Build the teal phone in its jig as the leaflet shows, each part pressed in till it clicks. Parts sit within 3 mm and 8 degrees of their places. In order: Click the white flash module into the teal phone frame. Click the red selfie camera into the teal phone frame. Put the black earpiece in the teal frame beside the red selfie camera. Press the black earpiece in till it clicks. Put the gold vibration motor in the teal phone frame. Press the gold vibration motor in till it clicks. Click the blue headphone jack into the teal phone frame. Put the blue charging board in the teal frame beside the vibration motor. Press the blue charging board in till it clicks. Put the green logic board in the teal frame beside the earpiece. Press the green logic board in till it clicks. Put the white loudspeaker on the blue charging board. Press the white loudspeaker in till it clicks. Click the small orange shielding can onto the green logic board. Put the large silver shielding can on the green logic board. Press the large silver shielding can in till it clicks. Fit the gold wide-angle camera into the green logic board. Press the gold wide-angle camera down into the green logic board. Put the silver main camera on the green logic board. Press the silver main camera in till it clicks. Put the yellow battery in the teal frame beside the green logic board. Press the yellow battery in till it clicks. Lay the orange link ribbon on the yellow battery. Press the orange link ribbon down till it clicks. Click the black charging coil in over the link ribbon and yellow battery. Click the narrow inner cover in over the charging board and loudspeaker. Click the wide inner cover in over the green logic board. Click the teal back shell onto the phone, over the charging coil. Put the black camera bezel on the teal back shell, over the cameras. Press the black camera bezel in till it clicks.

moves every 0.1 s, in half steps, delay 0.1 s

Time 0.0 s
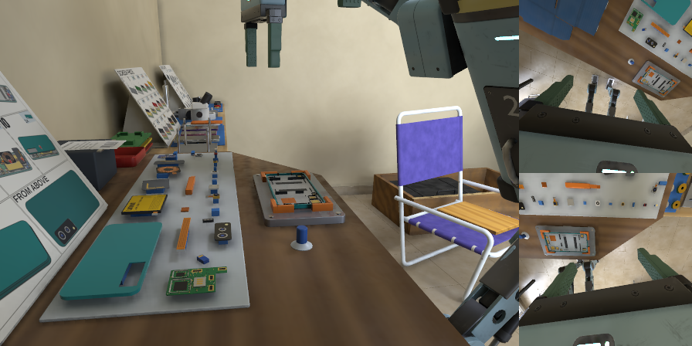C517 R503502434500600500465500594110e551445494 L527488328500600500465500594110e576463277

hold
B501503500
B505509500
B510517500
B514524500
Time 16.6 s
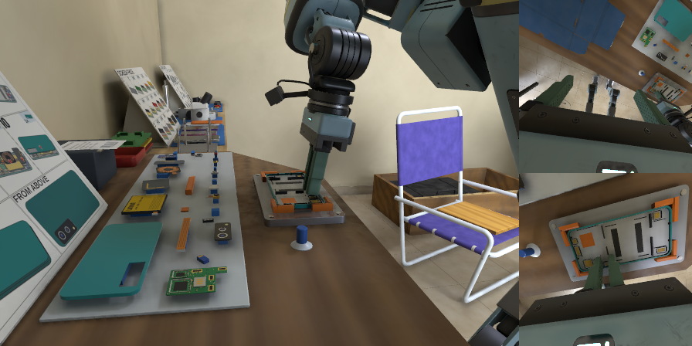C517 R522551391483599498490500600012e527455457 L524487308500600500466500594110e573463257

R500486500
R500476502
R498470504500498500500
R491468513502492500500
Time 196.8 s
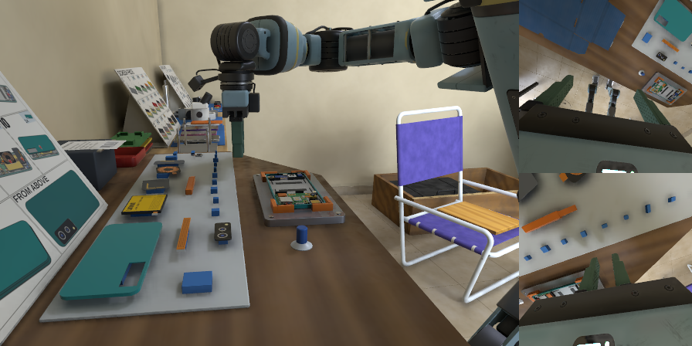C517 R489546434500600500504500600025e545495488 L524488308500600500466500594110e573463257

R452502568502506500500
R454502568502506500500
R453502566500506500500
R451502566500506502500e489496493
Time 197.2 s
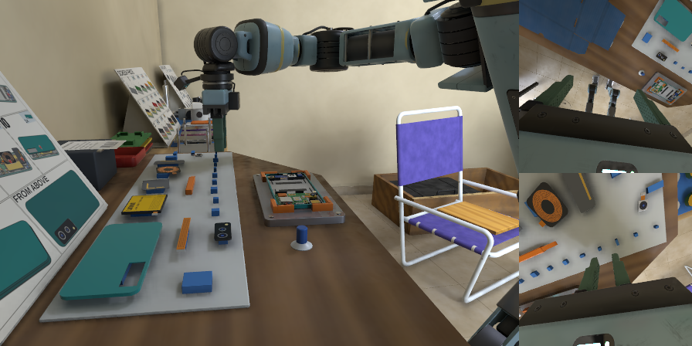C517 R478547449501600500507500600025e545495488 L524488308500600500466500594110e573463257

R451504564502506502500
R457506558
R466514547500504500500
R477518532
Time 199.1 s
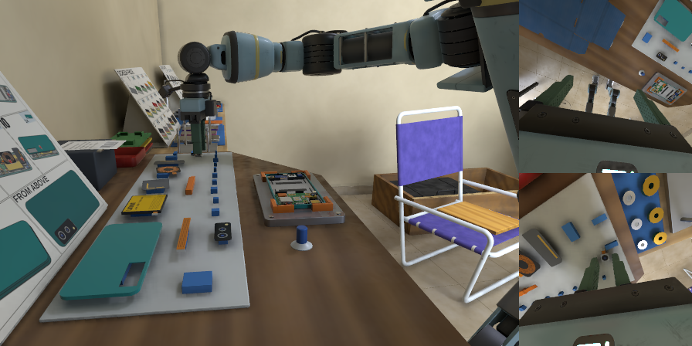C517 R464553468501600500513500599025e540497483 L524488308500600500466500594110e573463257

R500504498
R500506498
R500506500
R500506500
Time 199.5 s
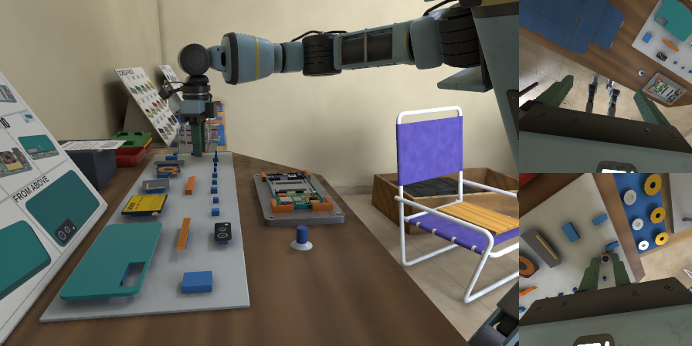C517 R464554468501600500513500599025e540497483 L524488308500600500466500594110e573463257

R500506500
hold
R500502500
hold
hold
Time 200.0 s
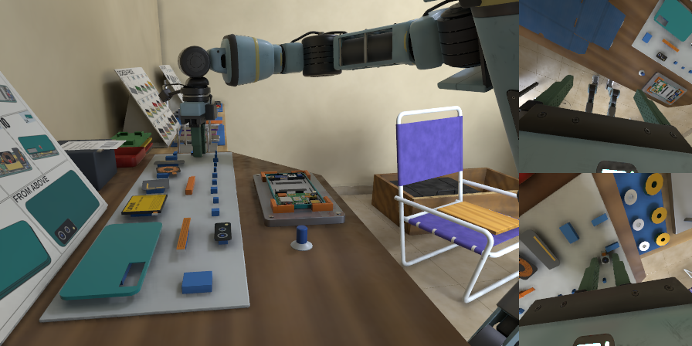C517 R464555468501600500513500599025e540497483 L524488308500600500466500594110e573463257

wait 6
R500500500500500502497
hold
R500500500500500500497
hold
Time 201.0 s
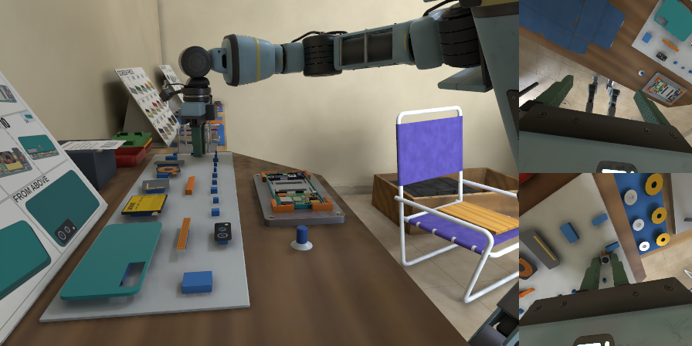C517 R464555468500600500513500599019e540497483 L524487308500600500466500594110e573463257

R500500500500500500497
hold
R500500500500500500497
hold
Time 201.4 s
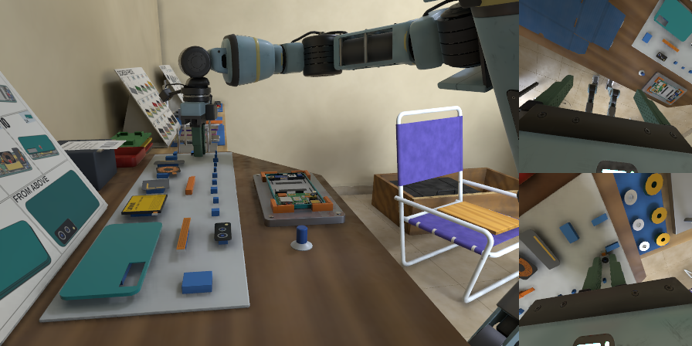C517 R464555468500600500513500599015e540497483 L524488308500600500466500594110e573463257

hold
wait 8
R500494500
R500486500
R502476498
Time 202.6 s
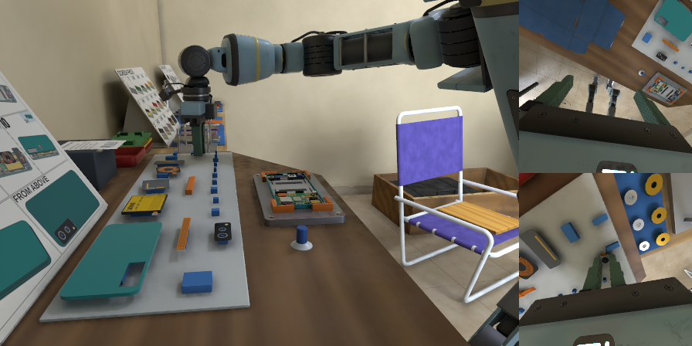C517 R464554468500600500512500599015e540497483 L524488308500600500466500594110e573463257

R503468494
R511466483
R520470470500498500500
R532482453500496500500
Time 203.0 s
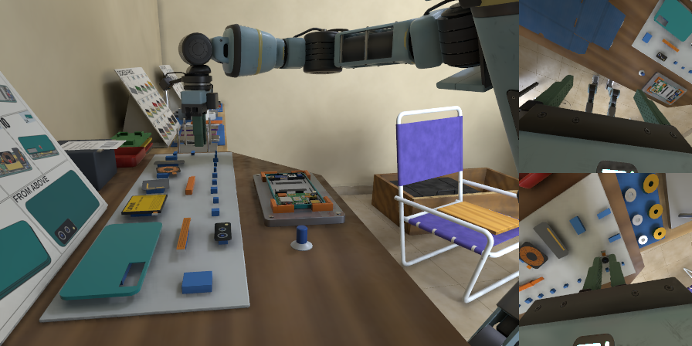C517 R466547465500600500512500599015e541496484 L524488308500600500466500594110e573463257

R541492440500496498500
R547496434500496498500
R546496432500494500500
R546496432500494500500e506492505
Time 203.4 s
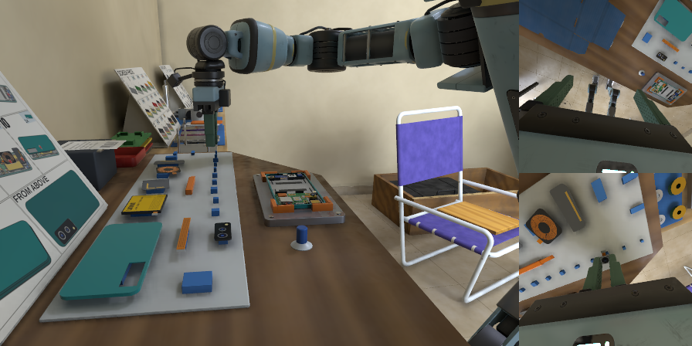C517 R475545452500600500509500600015e544495487 L524488308500600500466500594110e573463257

R546498432
R544498432498496500500
R546500432500494498500
R546498432500494498500
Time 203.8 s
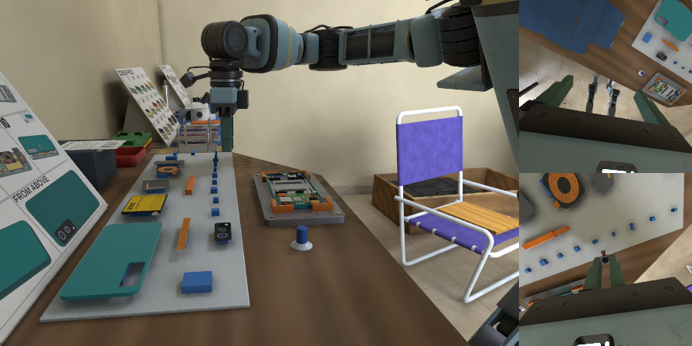C517 R485545437499600500505500600015e544494487 L524488308500600500466500594110e573463257

R546498432498494500500
R546498432
R546498432500496498500
R546498432500494498500e476504480
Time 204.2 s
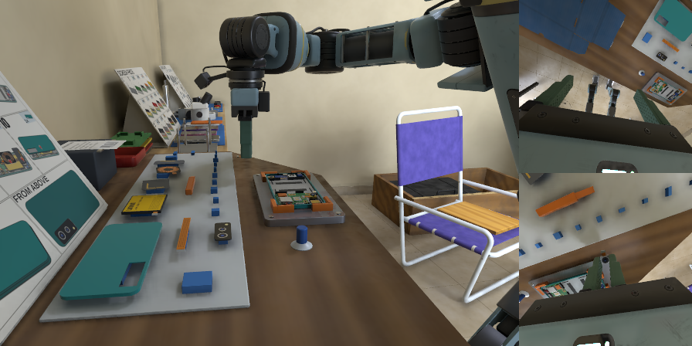C517 R496544422500600500502500600015e542496485 L524487308500600500466500594110e573463257

R546500432500494500500
R546498432500494500500
R546498432
R546496432500496498500
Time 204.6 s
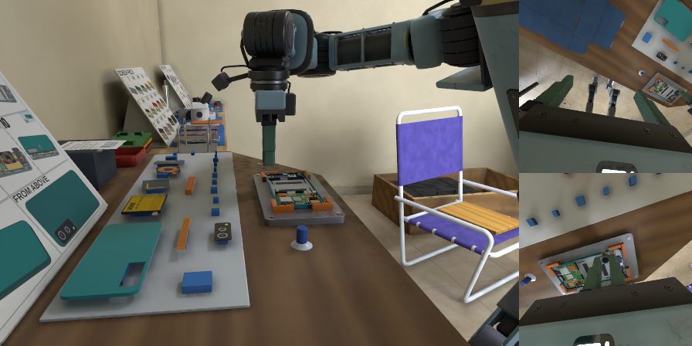C517 R506544407500600501497499600015e535498479 L524488308500600500466500594110e573463257

R546496430500494498500
R546498432500494500500e462508449
R547500434498494500500
R539504442
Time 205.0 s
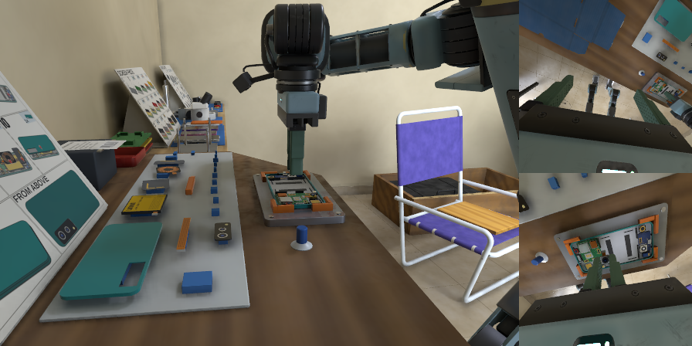C517 R515544394500600501494499600015e527500468 L524488308500600500466500594110e573463257

R532514455500498500500
R520522472500498500500
R511522485
R505520494
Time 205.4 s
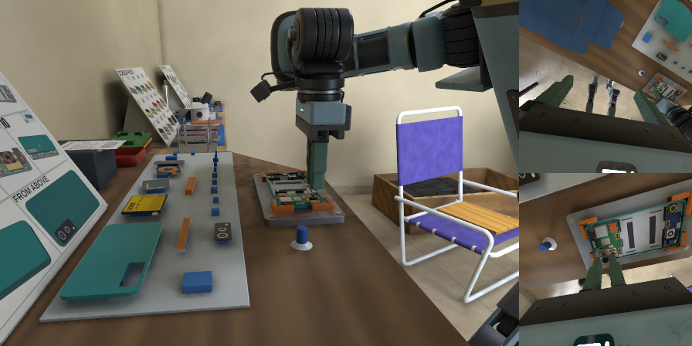C517 R522547383500600500492500600015e522503460 L524488308500600500466500594110e573463257

R502516498
hold
R498502500
hold
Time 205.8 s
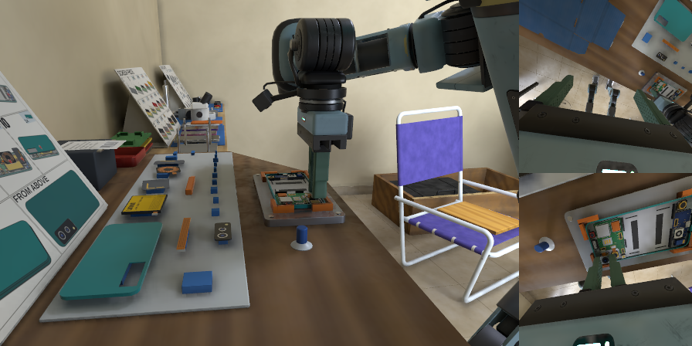C517 R523549383500600500491500600015e522505459 L524488308500600500466500594110e573463257

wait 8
R500502500
hold
R500504500
R500504500500498500500
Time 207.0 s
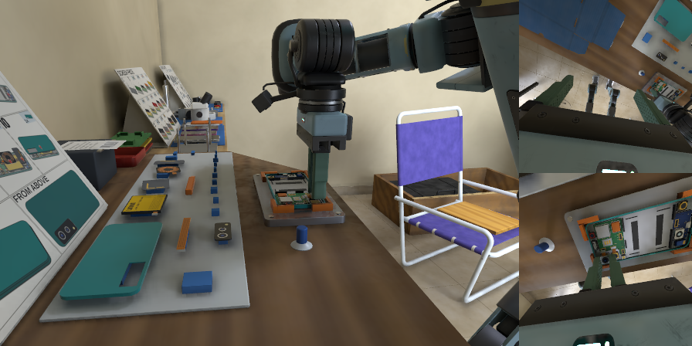C517 R523550383500600500491500600015e522505459 L524488308500600500466500594110e573463257

R502504500
R502504502
hold
R500502500
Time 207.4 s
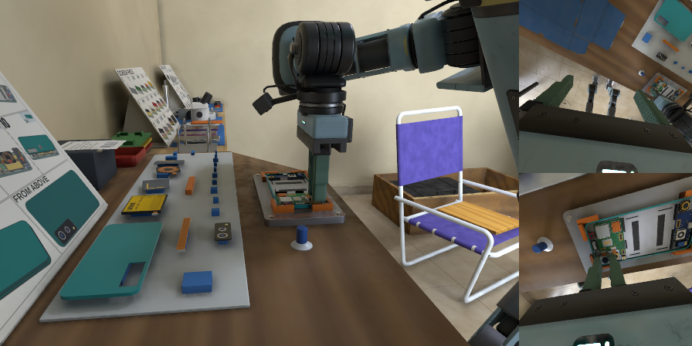C517 R523551383500600500491500600015e523506459 L524488308500600500466500594110e573463257

hold
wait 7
R500500500500500500506
hold
hold
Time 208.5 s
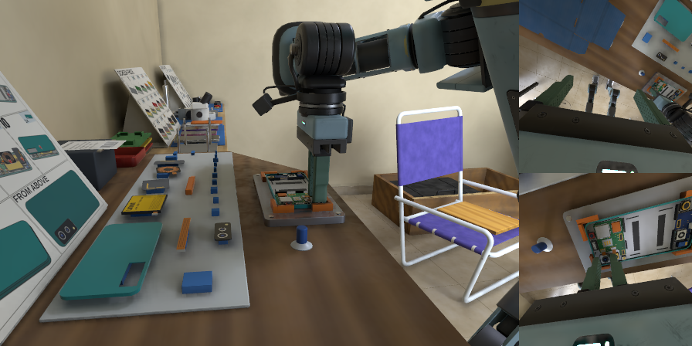C517 R523551383500600500491500600021e523506459 L524488308500600500466500594110e573463257

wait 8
R500498500
hold
R498496502
R498496504
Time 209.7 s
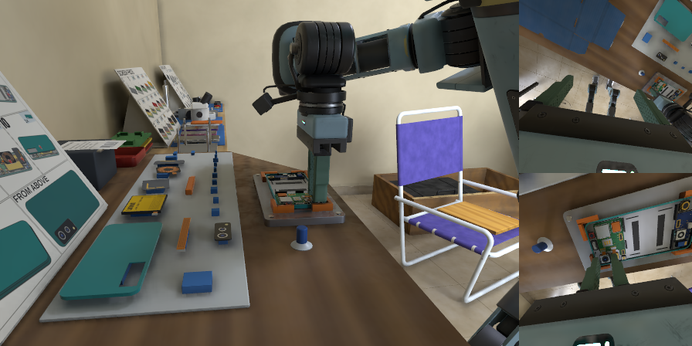C517 R523551383500600500491500600021e523506459 L524488308500600500466500594110e573463257

R499498506
R497500510
R497500512
R497500510
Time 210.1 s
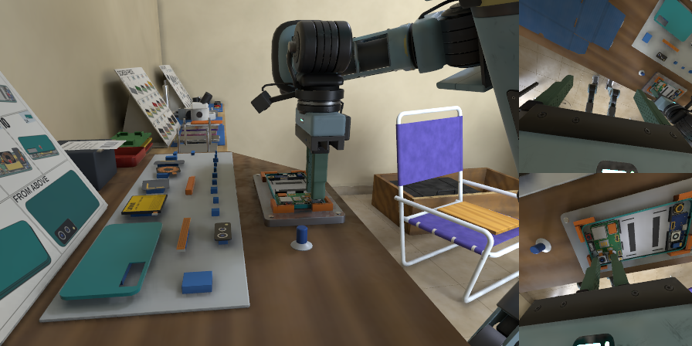C517 R522550385500600500490500600021e523505461 L524488308500600500466500594110e573463257

R497500508
R499500506
R498502504
hold
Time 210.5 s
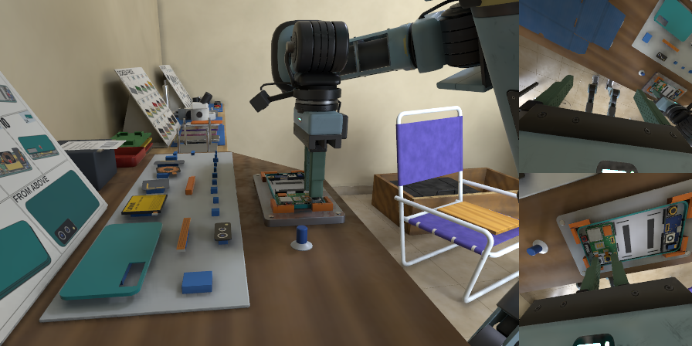C517 R522550386500600500491500600021e524505463 L524488308500600500466500594110e573463257

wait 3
R500502500
hold
hold
R502502500
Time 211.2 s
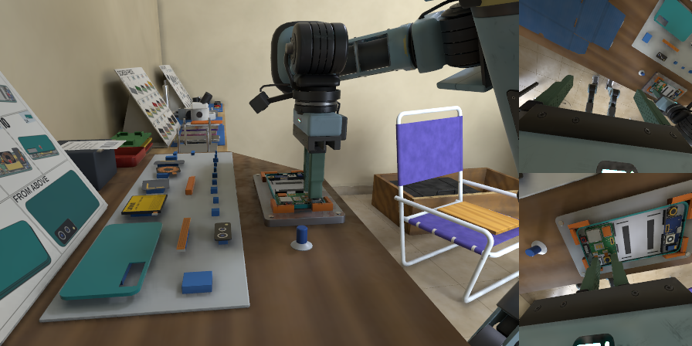C517 R522551386500600500491500600021e524505463 L524488308500600500466500594110e573463257

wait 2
R500502500
hold
R500504500
hold
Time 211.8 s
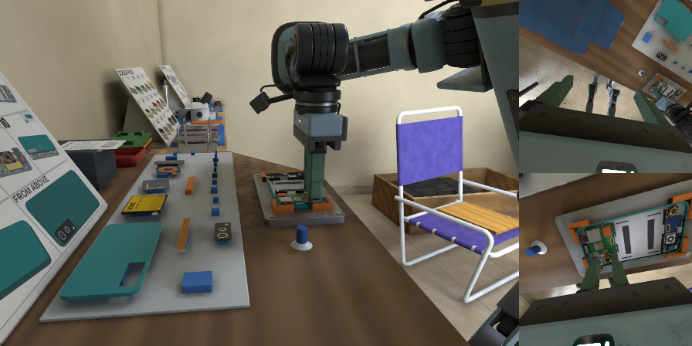C517 R522551386500600500491500600021e524505463 L524488308500600500466500594110e573463257

R500504500
hold
R500504500
hold
R500506500
hold
R500506500502500498500
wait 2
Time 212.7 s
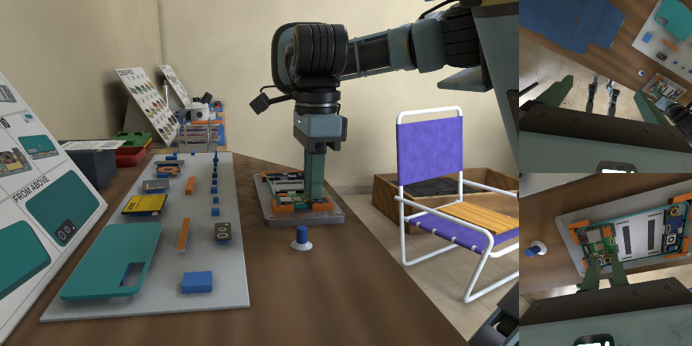C517 R522551386500600500491500600021e524505463 L524487308500600500466500594110e573463257

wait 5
R500502500
R500494500
R496482500
R490472499500500502540
R476472498500500500540
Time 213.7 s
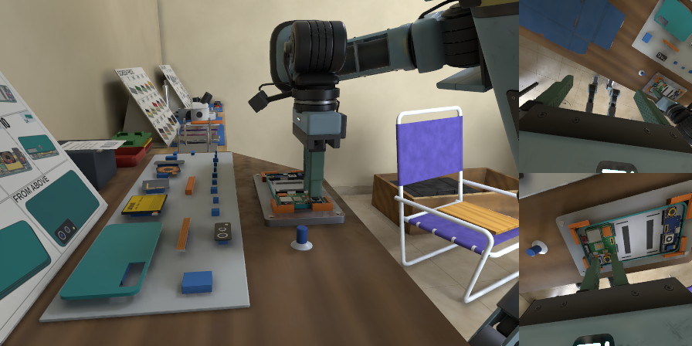C517 R521549386501600501491499600021e524505463 L524488308500600500466500594110e573463257

R460476497500500500540
R442488499500500500540e493486493
R428498498e493488491
R421500497
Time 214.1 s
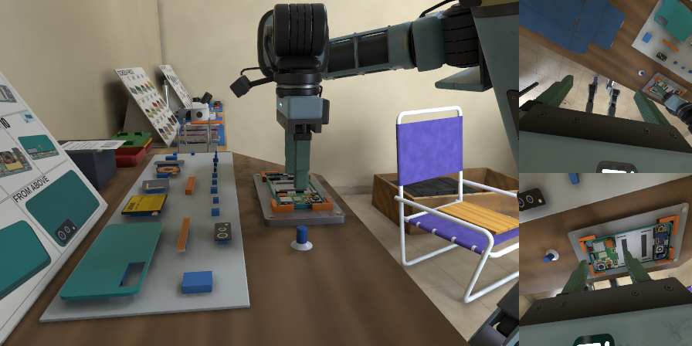C517 R513544386500600501491499600071e523502461 L524488308500600500466500594110e573463257

R419502497
R421502497
R421502497
R421502495
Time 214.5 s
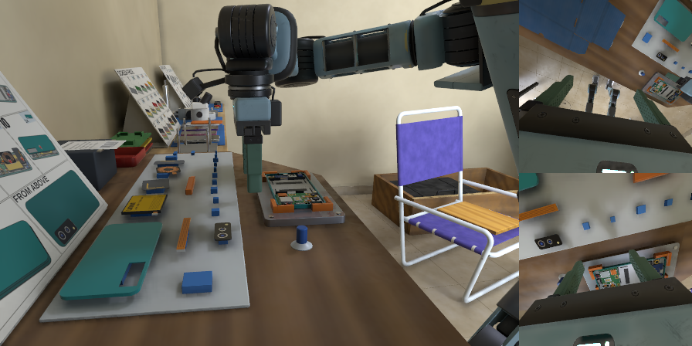C517 R496545385501600501491500600082e521501457 L524488308500600500466500594110e573463257

R419502495
R419500497
R421500497
R421502495e482486455
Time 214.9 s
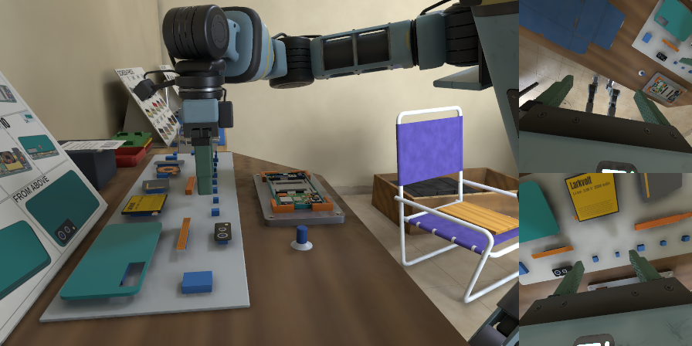C517 R478545384501600501491500600082e517501449 L524488308500600500466500594110e573463257

R421504495
R431508496
R446514497
R464518497
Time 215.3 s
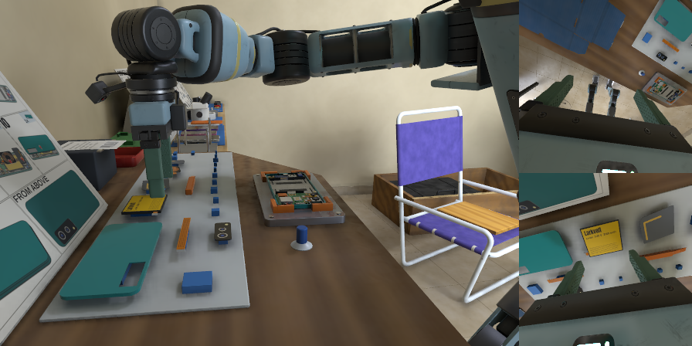C517 R461546384501600501491500600082e514499439 L524488308500600500466500594110e573463257

R480522498
R492520501
R498514500
R500508500
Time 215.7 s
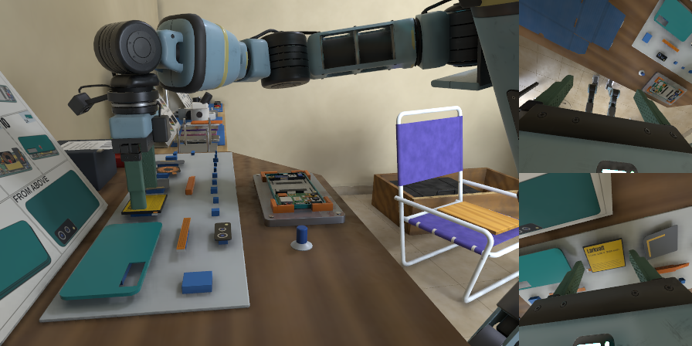C517 R456550383501600501491500600082e513500434 L524488308500600500466500594110e573463257

hold
hold
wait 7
R500502500
R498504500
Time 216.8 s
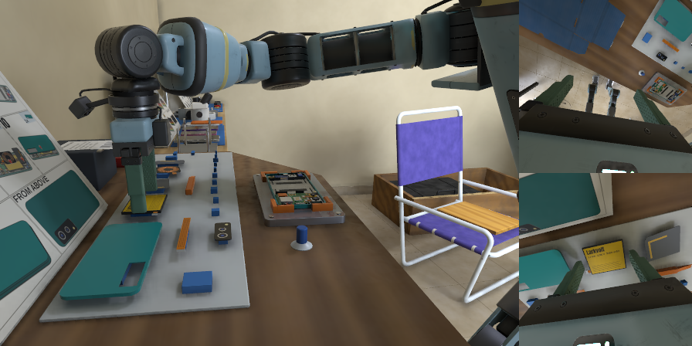C517 R456551383500600501491500600082e513501435 L524488308500600500466500594110e573463257

R498506500
R500506500
R500504500
R500502500
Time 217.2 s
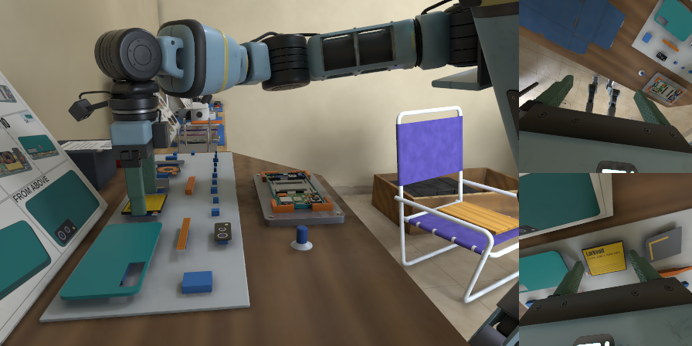C517 R456552383500600501491500600082e513501434 L524488308500600500466500594110e573463257

R500502500
hold
hold
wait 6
R500500500500500500497
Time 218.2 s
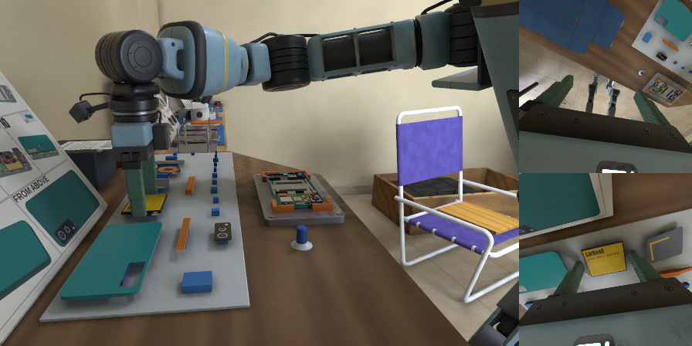C517 R456553383500600501491500600082e513501434 L524488308500600500466500594110e573463257

hold
R500500500500500500497
hold
R500500500500500500497
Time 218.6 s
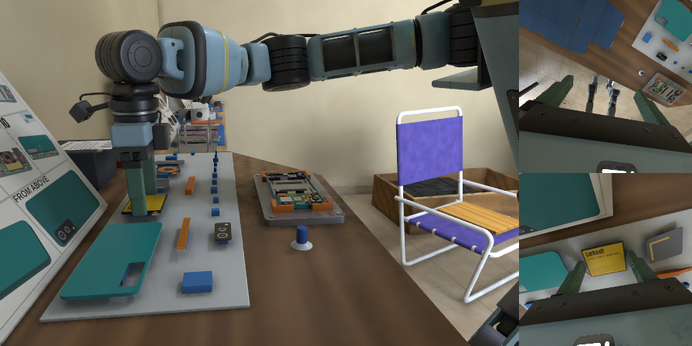C517 R456553383500600501491500600076e513501434 L524488308500600500466500594110e573463257

hold
R500500500500500500497
hold
R500500500500500500497
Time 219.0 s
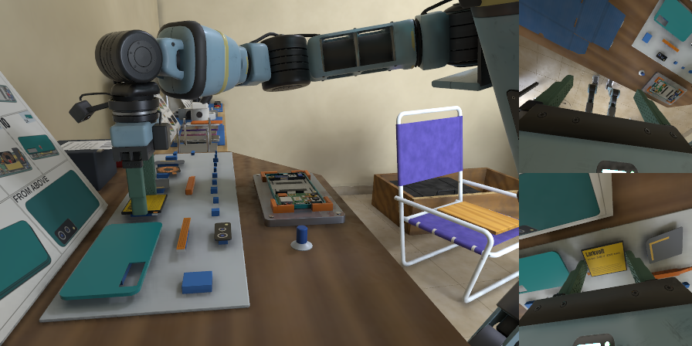C517 R456553383500600500491500600070e513501434 L524488308500600500466500594110e573463257

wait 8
R500494500
R500486500
R504476502
R510470503
R525470508
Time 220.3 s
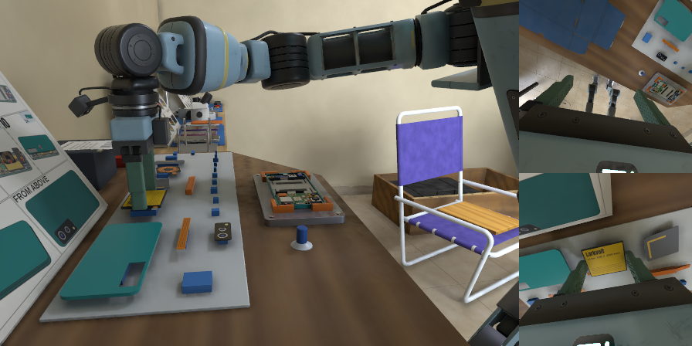C517 R456550383500600501491499600070e513500435 L524488308500600500466500594110e573463257

R539474513
R558484517e515496557
R574494522
R582498525
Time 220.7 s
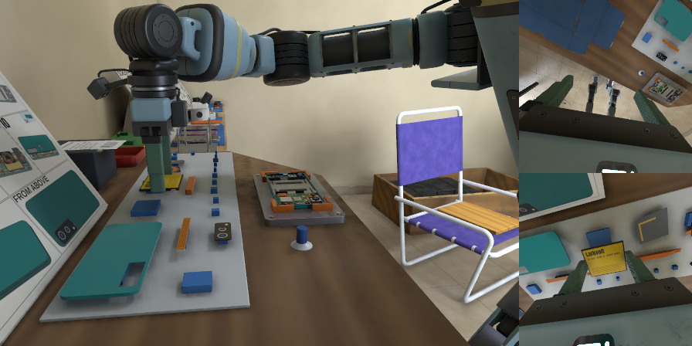C517 R465545386500600500491500600070e515499444 L524488308500600500466500594110e573463257

R582500525
R580500525
R580500525
R580498523e529496554
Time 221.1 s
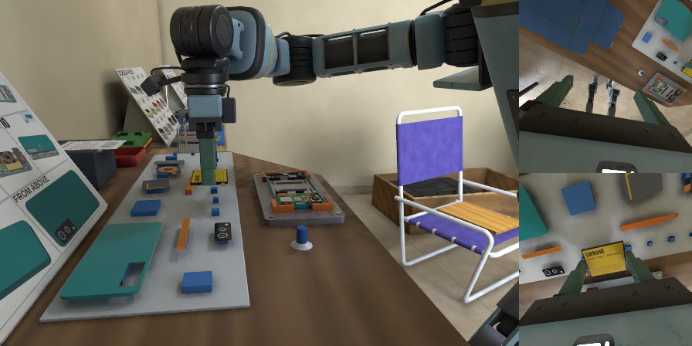C517 R480544391500600501491499600070e521501458 L524488308500600500466500594110e573463257

R582498523e528490550
R582498523
R580500525
R570506522
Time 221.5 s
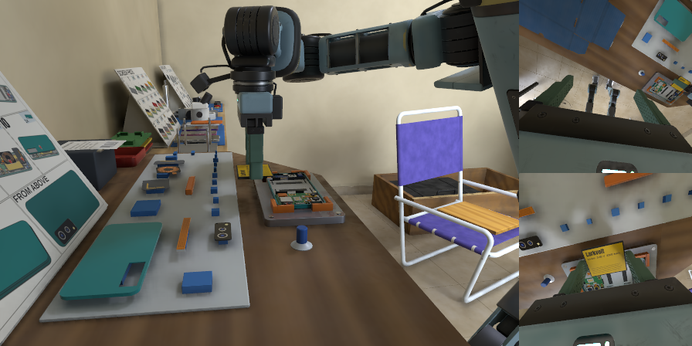C517 R501544397499600501491499600070e527499468 L524487308500600500466500594110e573463257

R556512517
R537518511
R521522506
R510520503
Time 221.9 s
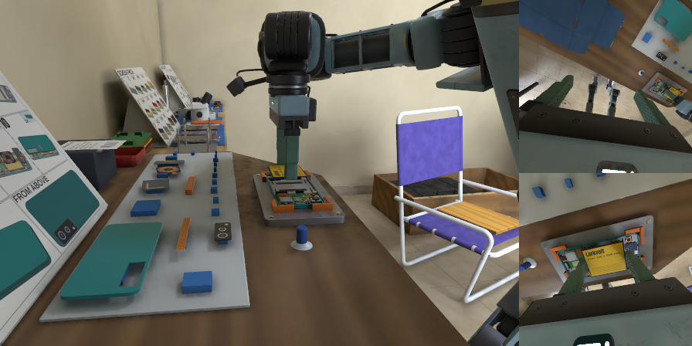C517 R513546401500600501491499600070e532500475 L524487308500600500466500594110e573463257

R504516502
R500510500
hold
hold
